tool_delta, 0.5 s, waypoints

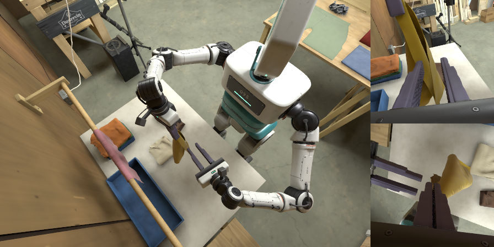R -67 715 278, 22 95 -22, -68 31 67, 2. L 6 804 250, -51 31 80, 84 0 54, 31. Base. Camera 1152, -3 91 42, 100 4 0

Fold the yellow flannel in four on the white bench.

R500500500500500500502 L503500533500500500499 B500500500
